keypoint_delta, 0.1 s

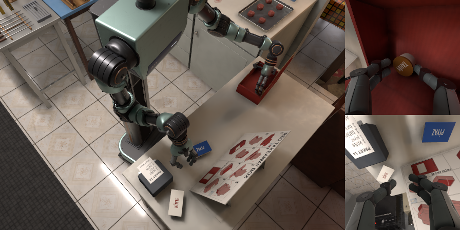R 65 993 333, 18 95 -26, 89 -4 45, 25, tips 0 -22 146, 12 21 147, -12 21 147. L 512 1144 818, -14 86 -49, 56 48 68, 49, tips 0 34 145, 12 -33 147, -12 -33 146. Base. Camera 2024, 1 87 49, 100 -1 0

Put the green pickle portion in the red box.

R500500500504500502496500498t500500500i500500500m500500500 L504507503478488476489479488t500497500i500502500m500501500 B500500500
